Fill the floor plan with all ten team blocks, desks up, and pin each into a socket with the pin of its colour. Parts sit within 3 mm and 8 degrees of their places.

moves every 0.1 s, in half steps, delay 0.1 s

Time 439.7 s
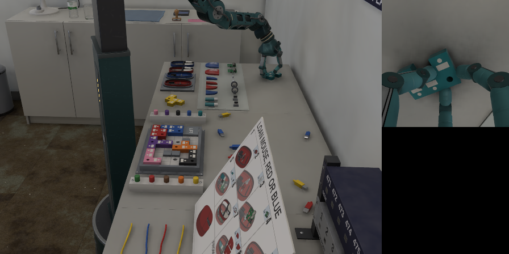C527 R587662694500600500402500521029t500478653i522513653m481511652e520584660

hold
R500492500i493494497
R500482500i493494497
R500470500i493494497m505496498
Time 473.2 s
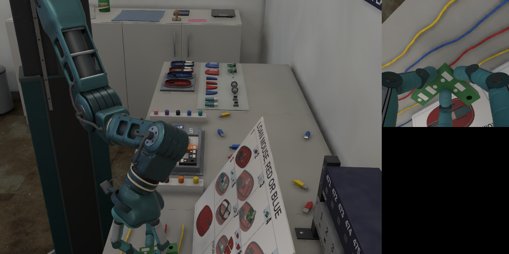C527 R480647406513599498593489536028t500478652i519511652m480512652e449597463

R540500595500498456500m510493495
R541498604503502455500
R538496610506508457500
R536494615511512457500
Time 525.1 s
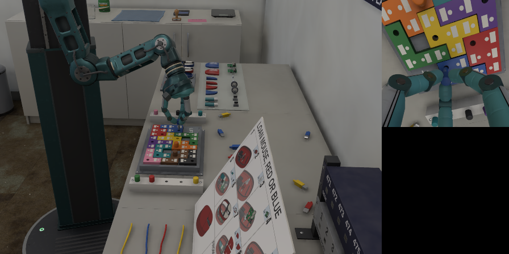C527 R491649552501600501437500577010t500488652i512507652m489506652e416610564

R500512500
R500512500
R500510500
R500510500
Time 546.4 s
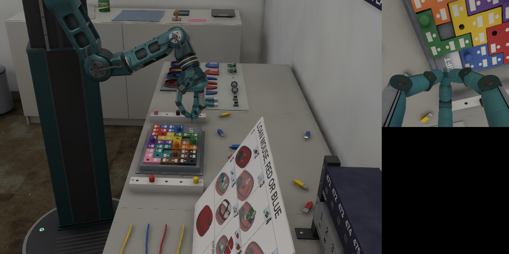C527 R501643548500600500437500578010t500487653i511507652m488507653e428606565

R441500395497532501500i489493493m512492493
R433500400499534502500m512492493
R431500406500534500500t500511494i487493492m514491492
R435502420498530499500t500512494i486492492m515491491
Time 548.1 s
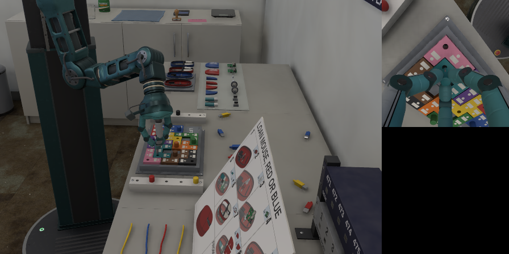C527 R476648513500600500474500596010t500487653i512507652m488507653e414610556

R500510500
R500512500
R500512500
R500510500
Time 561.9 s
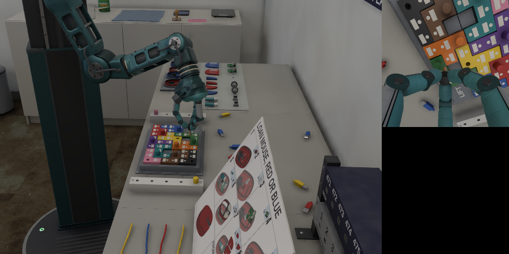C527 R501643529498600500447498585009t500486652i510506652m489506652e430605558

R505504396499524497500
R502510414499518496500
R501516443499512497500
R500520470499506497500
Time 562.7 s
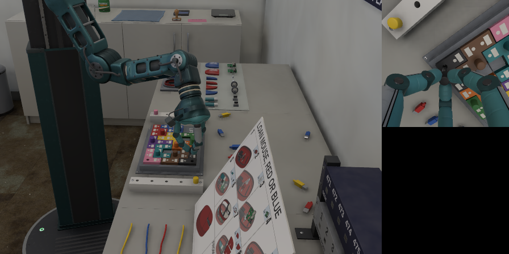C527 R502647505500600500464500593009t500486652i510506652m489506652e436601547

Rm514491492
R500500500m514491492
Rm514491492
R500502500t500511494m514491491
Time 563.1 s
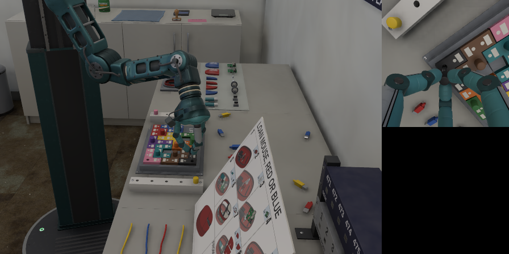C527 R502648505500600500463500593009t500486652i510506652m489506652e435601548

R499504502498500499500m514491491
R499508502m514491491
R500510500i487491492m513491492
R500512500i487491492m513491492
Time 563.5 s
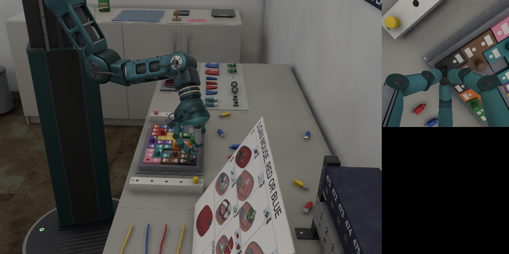C527 R502649506501600499463501593009t500486651i511506652m489506652e435602548

R500512500i487491492m513490492
R500510500i487491492m513490492
R500510500i487491492m513490492
R498512499i487491492m513490492
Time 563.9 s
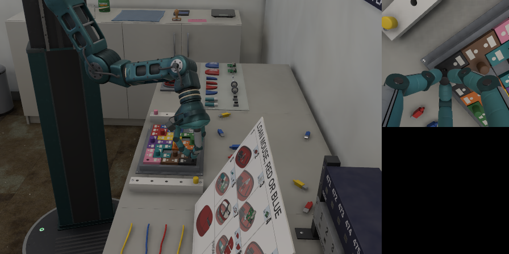C527 R502651506501600499463501593009t500486651i511506652m489506652e435602548

R498512499t500511495i487491492m513490492
R500510500i487491492m513490492
R500510500i487491492m513490492
Ri487491491m513490491
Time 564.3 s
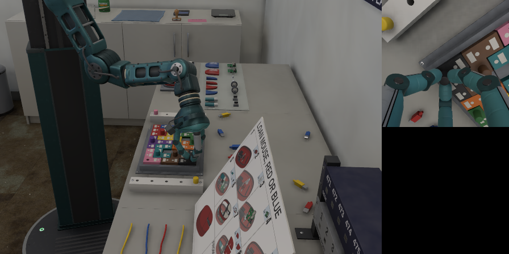C527 R502654506501600499463501593009t500486652i511506652m489506652e434602548

R500502500i487491491m513490491
Ri487491491m513490491
Ri487491492m513490492
Rt500508496i490493494m510493494
R500498500t500503499i496498498m503497498
Rt500499500i501500500m499500500
R500496500t500499500i501501500
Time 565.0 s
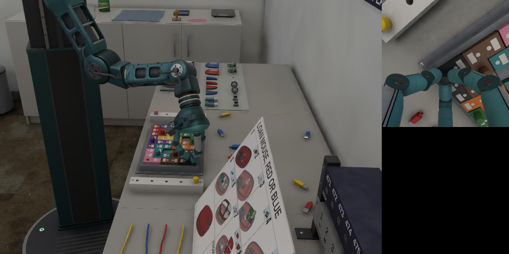C527 R502654506501600499463501593010t500485652i511506652m489506652e434602548

R500496500t500498500i501501500m499501500
R500492500t500498500i502501500m498501500
R501486498t500494500i506504500m494504500
R501476490500504500500t500492500i508504500m492505500
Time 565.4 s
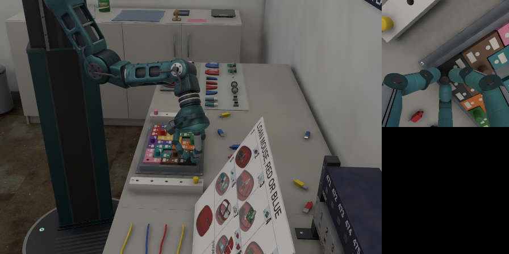C527 R502653506501600499463501593015t500483652i513507652m487507653e434602548

R504472476500506500500t500495500
R508476452501512503500
R512484430501516503500
R511494415502520501500
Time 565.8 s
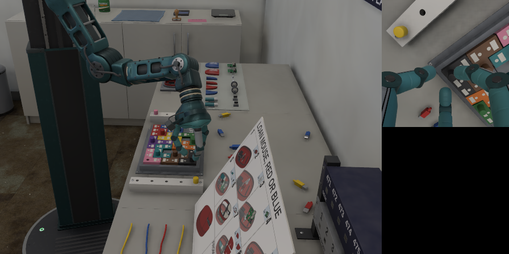C527 R503648500500600499468501595030t500476652i520511652m480512653e438599545

R507502412500520500500
R503508429500516500500
R501512456498510499500
R499514478498506499500
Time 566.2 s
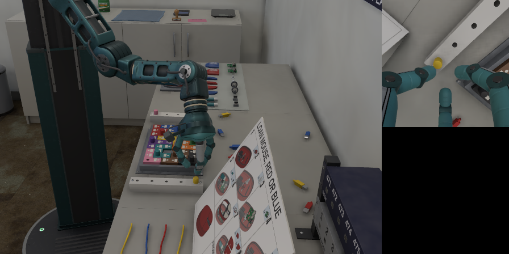C527 R505648483499600501482499598031t500476652i520512653m479512653e445590534

R500510494
R500506500
hold
hold
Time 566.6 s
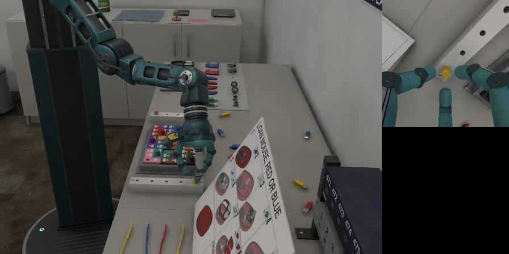C527 R505651480500600500484500599031t500476652i520512653m479512653e446589533

hold
R499508502t500502500i497499500m503498500
R499518502t500505500i496497500m505497500
R499522502
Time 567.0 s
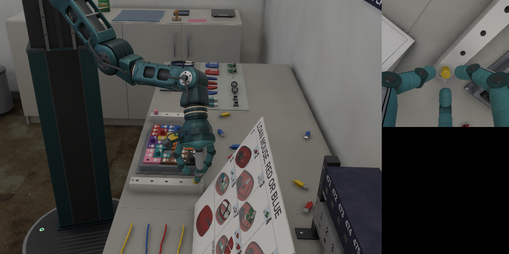C527 R505651480500600500484500599030t500477652i520512653m479512653e446589533

R500520500t500505500i495497500m505497500
R500512500t500505500i495497500m505497500
Rm505497500
Rt500505500i495497500m505497500
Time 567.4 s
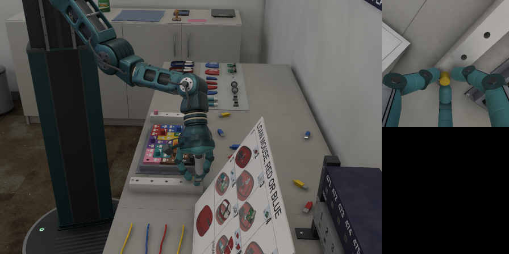C527 R504655480500600500484500599018t500483652i515509653m485509653e447589533

Rt500505500i495497500m505497500
Rt500501500i498499499m502499499
Rt500504497i493496495m508495495
Rt500509495i488493492m513492491
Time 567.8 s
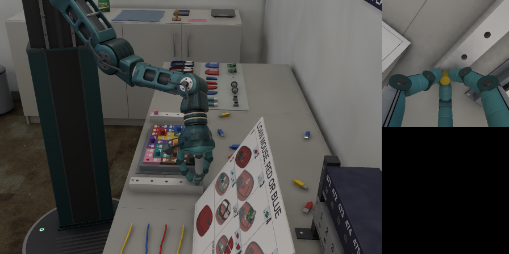C527 R505655480500600500484500599012t500486653i512507654m488507654e447589533

R500494500t500512493i485491490m516491489
R500484500m515491490
R500472500m515491491
R499462502i486492492
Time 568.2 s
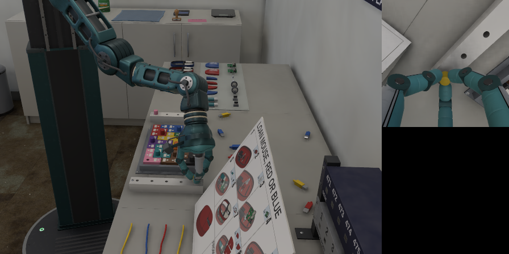C527 R505654480500600500484500599009t500486652i511506652m489506652e446589533

R499456510500498500500t500511495
R498458525
R496470549499496502500
R489482574501494504500
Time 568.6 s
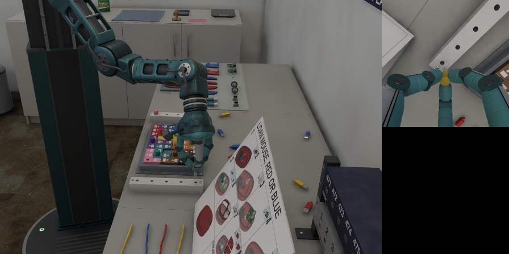C527 R504645483500600500483500599009t500486652i511506652m489506652e445591535

R485492597501494504500
R481498610499492504500
R475500614499490502500
R471500613502488501500
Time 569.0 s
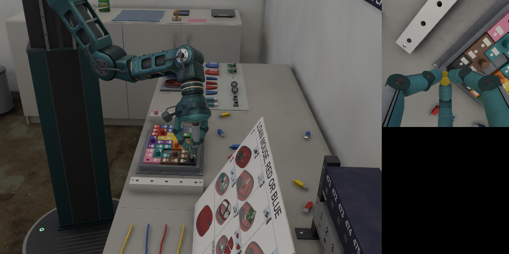C527 R501643502498600499478501598009t500486652i511506652m489506652e439599546

R469500612502488501500
R469502608503488499500
R470506591503488497500
R475510572503488499500
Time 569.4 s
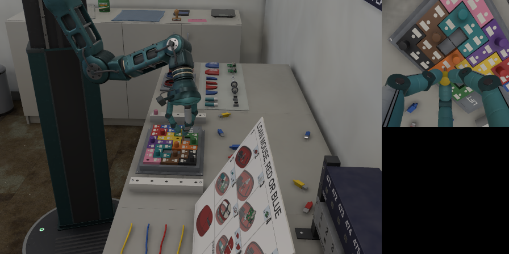C527 R495643527499600499470501595009t500486652i511506652m489506652e429606558

R484516545503492499500
R492522523
R497520509
R499512502
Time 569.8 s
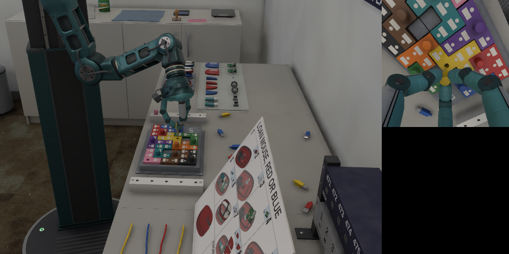C527 R490646538500600500464500593009t500486652i511506652m489506652e422609562

R500506500
hold
hold
Rt500511494i487491492m514491491
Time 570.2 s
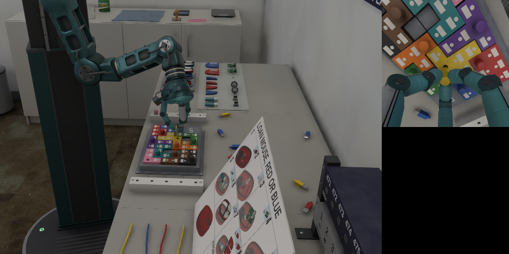C527 R490648539500600500464500593009t500486652i511506652m489506652e421609562

hold
R500502500498500499500
R499506502497500497500
R499508502
R499510502
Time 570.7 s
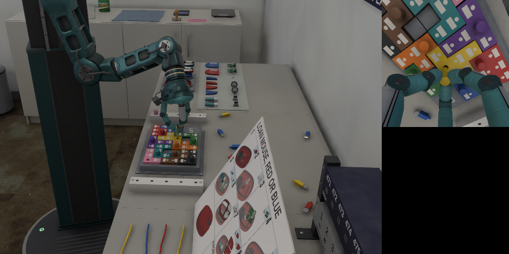C527 R490648539501600499464501593009t500486652i511506652m489506652e421609562

R500512500
R500512500
R500510500i487491492m514491491
R500510500i487491492m514491491
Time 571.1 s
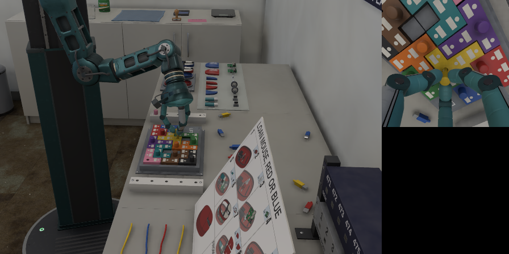C527 R490651539501600499464502593009t500486652i511506652m489506652e420609562

R500512500i487491492m514491491
R500512500i487491492m514491491
R500510500i487491492m514491491
R500510500i487491492m514491491
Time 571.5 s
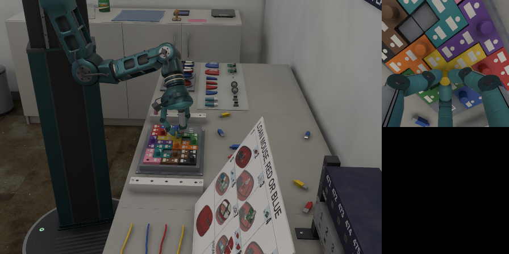C527 R490653539501600499464502593009t500486652i511506652m489506652e419609562

Ri487491492m514491491
Ri487491492m514491491
Ri487491492m514490491
Ri487491492m514490491
Rt500509496i490493494m510493494
Rt500503498i497498498m504497498
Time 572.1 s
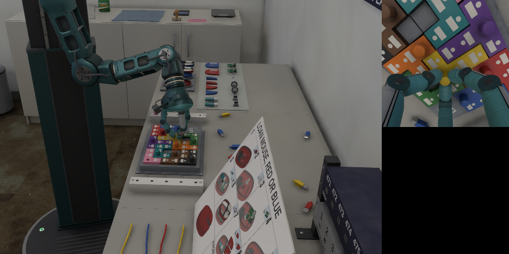C527 R490654539501600499464502593009t500486652i511506652m489506652e419609562

Rt500499500i501500500m499500500
R500498500t500499500i501501500m499501500
R500496500t500498500i501501500m498501500
R500490500t500498500i502501500
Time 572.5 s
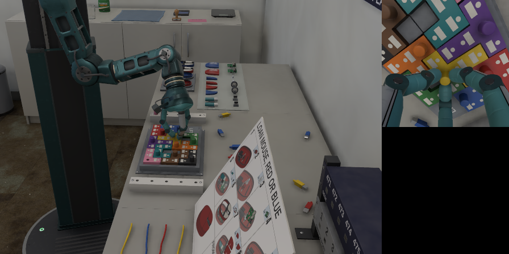C527 R490654539501600499464502593013t500485652i513507652m487507653e419609562

R499484502t500494500i505503500m494503500
R497478508498498499500t500493500i507504500m493504500
R493472519500496500500
R483476543499490502500
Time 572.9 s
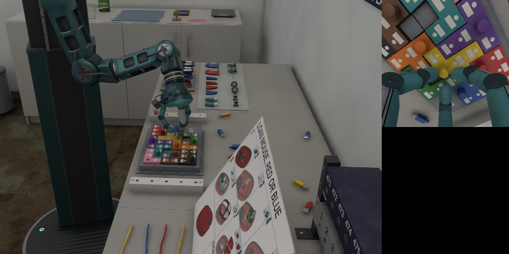C527 R490650540502600498463502593025t500478652i518510652m482510652e419609562

R475482565499486504500m498501500
R465492587501480504500
R459498600501476503500
R452500606501474503500
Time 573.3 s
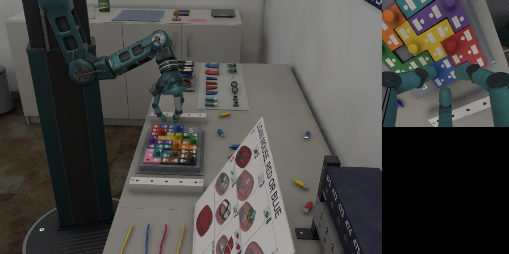C527 R484647556500600498452502588030t500477652i520512652m480512653e415610566

R451500604502472501500
R453504594504472501500
R457506582504474499500
R468510561504480499500
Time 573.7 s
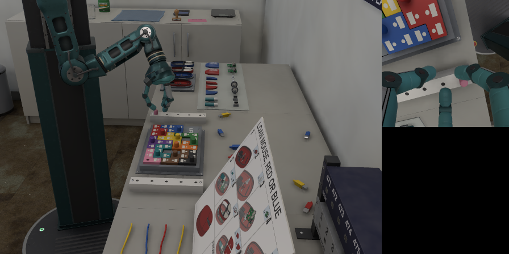C527 R473647577500600498435501576030t500477652i520512652m480512653e405612568

R479514537504488501500
R490514518
R496512505
R500508500
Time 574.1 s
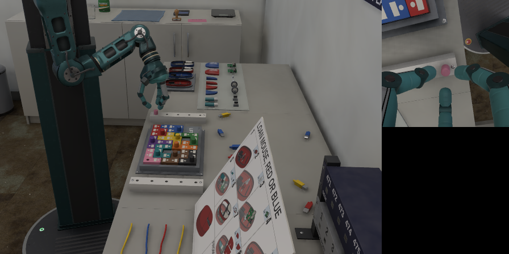C527 R469650584500600500429500571030t500477652i520512652m480512653e402612567

hold
hold
hold
R500508500t500504500i496498500m504497500
R498518499
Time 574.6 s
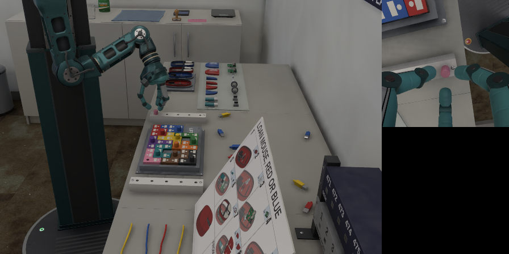C527 R469651584500600500429500571030t500477652i520512652m480512653e401612567

R496522499m505497500
R498520499t500504500i496498500m505497500
R500512500t500504501i496498500m505497500
Ri496498500m505497500
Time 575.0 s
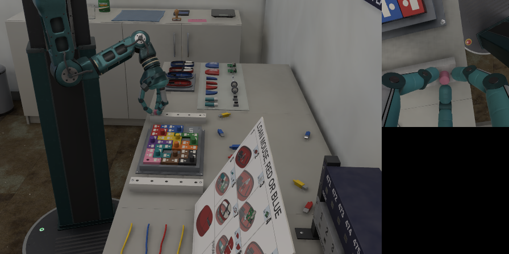C527 R469655584500600500429500571019t500482652i516509652m485509653e400612566

Rt500504500i496498500m505497500
Rt500506500i496498500m503498500
Rt500501499i496498500m500500499
Rt500503499i498499499m505497498
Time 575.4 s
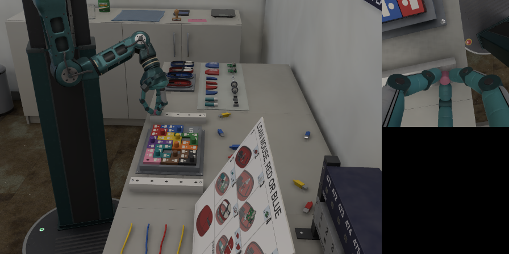C527 R469655584500600500429500571012t500485653i512507653m488507654e400612566

Rt500506496i493496495m510494494
R500494500t500510495i490494493m514492492
R500484500m512493493
R501470498
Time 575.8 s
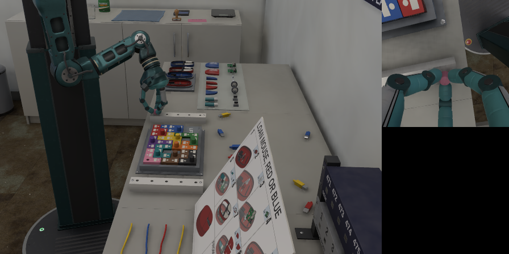C527 R469654584500600500429500571010t500486652i511506652m489506653e400612566

R501460496i491495495
R503456486500506500500
R505458472499514502500
R509470444497526503500
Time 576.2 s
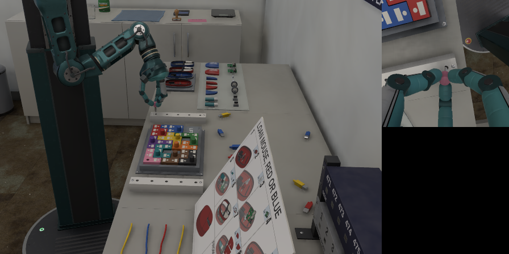C527 R469646582500600500432500573010t500486652i511506652m489506653e402612567

R514484418497538503500
R512494398499548504500i490494495
R510498385499554504500t500511495i488493494m514492492
R508500380497556501500t500512494i487493492m515491491
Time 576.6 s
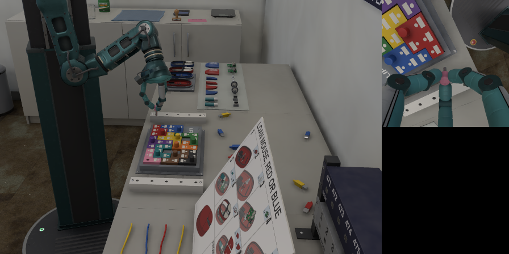C527 R472643563497600500457499590010t500486652i511506652m489506653e406612567

R503502381497554501500i486492492m516490491
R500500379497552501500
R496500378496552499500
R493500379497550497500
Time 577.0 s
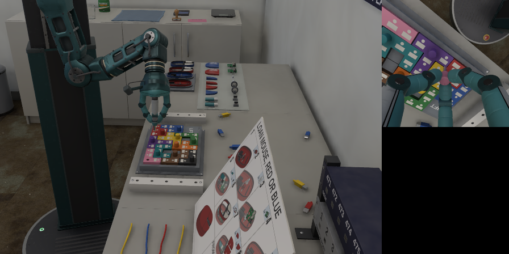C527 R472643537496600501496499600009t500486652i511506652m490506653e413611563

R490500382497546497500
R489504397497538497500
R489510416497532497500
R492516444499520497500
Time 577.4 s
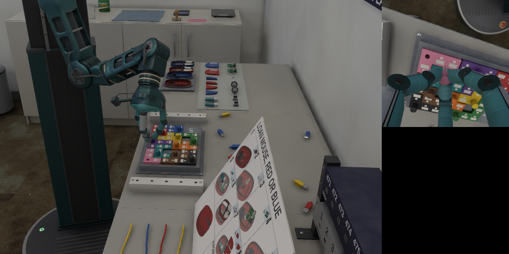C527 R470643513499600501528499596009t500486652i511506652m490506653e419609555

R495520471498510499500
R500518487498504499500t500511495i489493494m513492492
R501514498498502499500t500509496i491495495m511493494
R500506500m511493494
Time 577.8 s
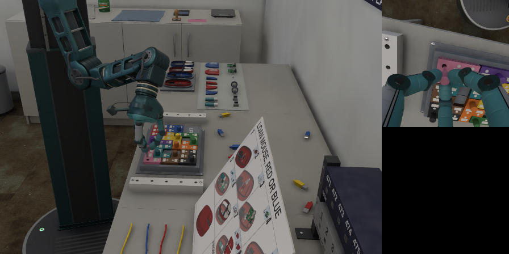C527 R470647507500600501535499593010t500486652i511506652m490506653e420608552

Rm511493494
R500500500m511493494
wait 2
R500502500499500497500
R502504501497500497500m511492493
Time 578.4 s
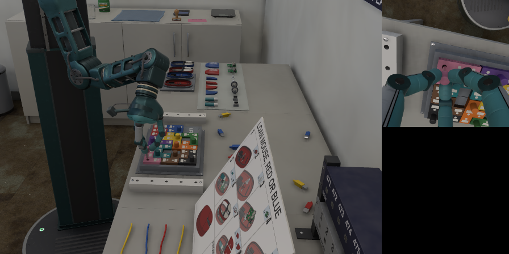C527 R470648507500600500535500593010t500486652i511506652m489506653e420608553

R500508500
R500510500
R500512500m511492494
R500512500m511492494
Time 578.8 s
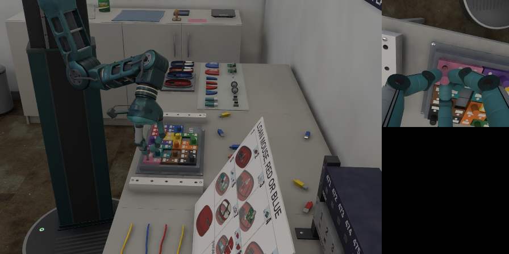C527 R470649507501600499536501593010t500486652i511506652m489506653e419609553

R499512502i491494495m511492494
R500512500i491494495m511492493
R500510500i491494495m511492493
R500510500i491494495m511492493
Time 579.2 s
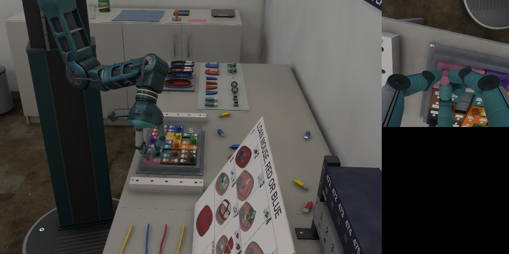C527 R470652507501600499535500593010t500486652i511506652m489506653e418609554

R500512500i491494495m511492494
R500510500i491494495m511492494
R500506500i491494495m511492494
Ri491494495m511492493
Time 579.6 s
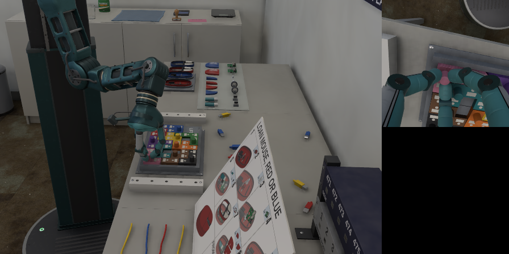C527 R470654507501600499536500593010t500486652i511506652m489506653e418609554

Ri491494495m511492493
Ri491494495m511492493
Rt500507497i493495496m508494495
R500500500t500502499i498498499m503498499
R500498500t500499500i501500500m499500500
Rt500499500i501501500
